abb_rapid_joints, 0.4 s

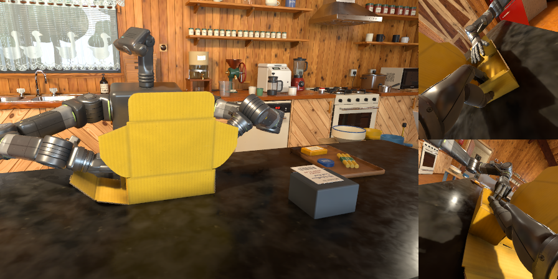R joints 83 51 -73 95 137 -56 -57, 488 -89 13, -10 49 -87, 10 87 48, 30, tips 56 104 75, 27 144 97, 4 153 102, -18 145 97, -40 123 85. L joints 89 46 -65 92 117 -71 -46, 511 119 49, 1 -22 -98, -3 98 -22, 4, tips 16 -39 123, 24 -58 125, 6 -59 124, -10 -43 56, -22 -42 51. Torso joints 177. Base. Camera 1272 -116 353, -92 29 -27, 30 95 1
T_ROB_R: MoveAbsJ [83.3,50.6,-73.3,94.8,136.9,-55.6,-57.2], vmax, fine, tool0;
T_ROB_R: g_MoveTo 29.5;
T_ROB_R: Set_thumb [55.7,103.8,74.5];
T_ROB_R: Set_index [26.6,143.6,97.1];
T_ROB_R: Set_middle [4.3,153.1,102.2];
T_ROB_R: Set_ring [-17.6,145.1,97.5];
T_ROB_R: Set_little [-40.2,123.3,85.0];
T_ROB_L: MoveAbsJ [88.8,46.5,-64.8,92.5,117.3,-71.1,-45.6], vmax, fine, tool0;
T_ROB_L: g_MoveTo 4.3;
T_ROB_L: Set_thumb [16.1,-38.9,122.7];
T_ROB_L: Set_index [23.9,-57.8,124.8];
T_ROB_L: Set_middle [6.3,-58.6,124.4];
T_ROB_L: Set_ring [-10.2,-43.0,55.7];
T_ROB_L: Set_little [-21.8,-41.7,50.9];
Set_torso [177.1];
Set_base [0.0,0.0,0.0];

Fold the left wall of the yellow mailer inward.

T_ROB_R: MoveAbsJ [84.7,48.6,-75.8,92.0,138.2,-55.5,-58.0], vmax, fine, tool0;
T_ROB_R: g_MoveTo 29.9;
T_ROB_R: Set_thumb [55.7,104.2,75.0];
T_ROB_R: Set_index [26.8,143.6,97.1];
T_ROB_R: Set_middle [4.4,153.2,102.0];
T_ROB_R: Set_ring [-17.5,145.1,97.5];
T_ROB_R: Set_little [-39.1,123.4,85.0];
T_ROB_L: MoveAbsJ [90.3,46.7,-66.7,92.2,118.6,-70.5,-45.9], vmax, fine, tool0;
T_ROB_L: g_MoveTo 0.0;
T_ROB_L: Set_thumb [17.4,-55.1,116.3];
T_ROB_L: Set_index [22.5,-49.7,121.5];
T_ROB_L: Set_middle [5.5,-51.6,120.9];
T_ROB_L: Set_ring [-10.6,-42.4,55.7];
T_ROB_L: Set_little [-21.3,-41.7,50.8];
Set_torso [175.2];
Set_base [-0.1,-0.1,0.0];
